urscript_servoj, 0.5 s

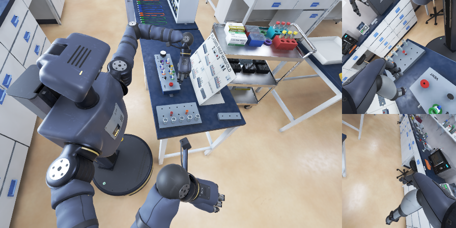R joints 105 53 -70 118 79 -98 62, 484 -200 1110, 0 0 -100, 100 0 0, 96, tips 15 -12 123, 21 106 124, 4 106 125, -13 107 122, -28 104 102. L joints 81 99 -77 106 128 -84 -75, 349 432 953, 0 0 -100, -15 99 0, 29, tips 15 -25 124, 24 -69 126, 7 -68 125, -10 -40 64, -21 -39 57. Torso joints 615. Base. Camera 349 -263 1663, -1 51 -86, 98 17 9
servoj([1.8336, 0.9279, -1.2237, 2.0637, 1.3858, -1.7085, 1.0840]) # right
rq_move(0) # right
set_thumb([0.015, -0.012, 0.123]) # right
set_index([0.021, 0.106, 0.124]) # right
set_middle([0.004, 0.106, 0.125]) # right
set_ring([-0.013, 0.107, 0.122]) # right
set_little([-0.028, 0.104, 0.102]) # right
servoj([1.4175, 1.7290, -1.3354, 1.8471, 2.2332, -1.4661, -1.3061]) # left
rq_move(179) # left
set_thumb([0.015, -0.025, 0.124]) # left
set_index([0.024, -0.069, 0.126]) # left
set_middle([0.007, -0.068, 0.125]) # left
set_ring([-0.010, -0.040, 0.064]) # left
set_little([-0.021, -0.039, 0.057]) # left
set_torso([0.615])
set_base([0.000, 0.000, 0.0000])

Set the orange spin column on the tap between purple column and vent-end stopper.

servoj([1.8278, 0.9327, -1.2254, 2.0697, 1.3824, -1.7033, 1.0859]) # right
servoj([1.4109, 1.2150, -1.3631, 1.7275, 2.1712, -1.7117, -1.6466]) # left
rq_move(180) # left
set_thumb([0.015, -0.026, 0.124]) # left
set_ring([-0.010, -0.040, 0.066]) # left
set_little([-0.022, -0.039, 0.059]) # left
set_torso([0.617])
set_base([0.000, 0.000, -0.0002])
